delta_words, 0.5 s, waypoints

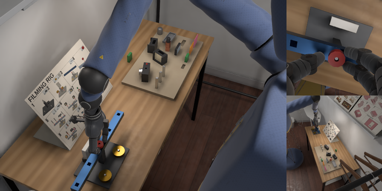R -169 1010 681, 1 100 0, 16 0 99, 33, tips 0 -28 177, 15 27 178, -15 27 178. Base. Camera 1156, 0 73 68, 100 0 0

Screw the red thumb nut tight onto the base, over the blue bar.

R right 2 away 1 ccw 54 open 1t500500500i500500500m500500500 B500500500
